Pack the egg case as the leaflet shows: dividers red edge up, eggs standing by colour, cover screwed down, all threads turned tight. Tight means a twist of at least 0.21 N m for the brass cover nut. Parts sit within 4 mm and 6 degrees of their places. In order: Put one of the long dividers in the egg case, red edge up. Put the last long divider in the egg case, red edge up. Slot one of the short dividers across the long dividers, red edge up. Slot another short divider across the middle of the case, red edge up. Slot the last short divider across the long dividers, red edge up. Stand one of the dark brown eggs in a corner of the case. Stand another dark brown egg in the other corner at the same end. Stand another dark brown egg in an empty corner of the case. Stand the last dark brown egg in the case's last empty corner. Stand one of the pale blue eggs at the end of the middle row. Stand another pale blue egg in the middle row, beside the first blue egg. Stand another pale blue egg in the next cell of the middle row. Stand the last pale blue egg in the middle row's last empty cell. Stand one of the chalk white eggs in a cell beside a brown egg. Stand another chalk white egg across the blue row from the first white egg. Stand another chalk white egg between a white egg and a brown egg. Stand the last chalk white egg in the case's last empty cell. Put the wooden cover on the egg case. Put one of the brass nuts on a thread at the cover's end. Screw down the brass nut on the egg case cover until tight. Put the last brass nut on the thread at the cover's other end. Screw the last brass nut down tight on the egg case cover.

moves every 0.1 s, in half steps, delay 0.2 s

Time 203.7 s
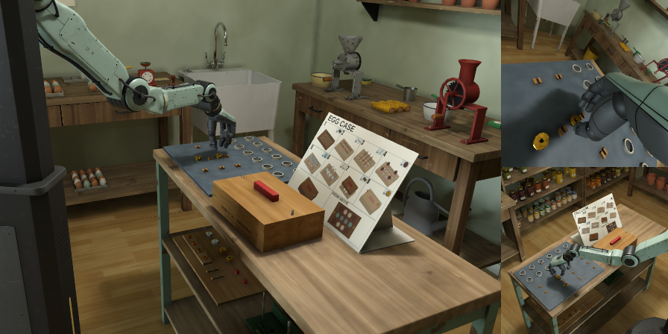C522 R477652687499600500555501583034t519530649i531583650m508583650r487548580e416581590

R501516496t500501500i500501500
R500534494t500505499i500499500m500498499r500500499
R499538496t500502500m500499500r500500501
R500528500t500502500i499500500r500500501
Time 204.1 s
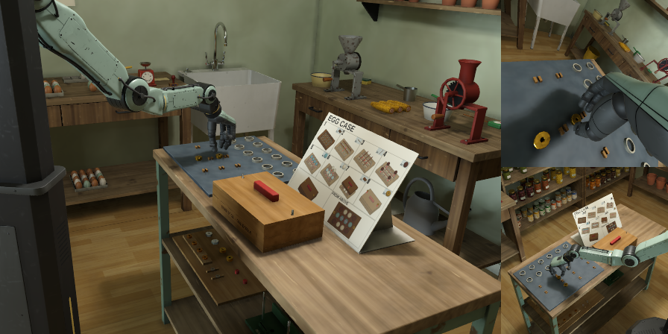C522 R477657686499600500555501583031t519532648i531582650m508582649r487548579e416581589

R498518501t500505499i500499500m500498500r500500499
R497512499t500502500i500498500r500500499
R497512497500500500500t500502500i500496500m500497501
Ri500496500r500500501
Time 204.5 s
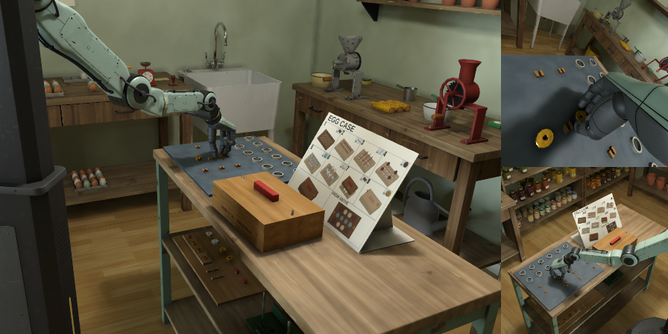C522 R477659687500600501555499583027t519535648i531581650m508580649r487548579e417580591

Rt500502500i499500500m500501501
Rt501505499i500500499m501500500r500500498
Rt501506499i500499500m500499500r500500496
hold
